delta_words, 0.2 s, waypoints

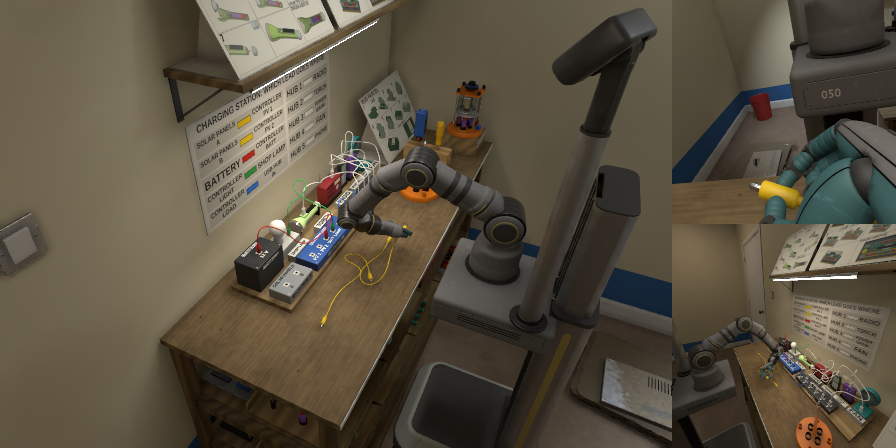R 224 931 1213, 56 55 62, 74 0 -67, 2, tips 15 28 90, 15 46 92, 5 38 53. Base. Camera 1002, 0 60 80, 100 0 0

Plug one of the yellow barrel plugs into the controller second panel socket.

R left 4 up 18 near 19 tipnear 1 cw 18 tipleft 1 close 2t502512494i503489493 B500500500
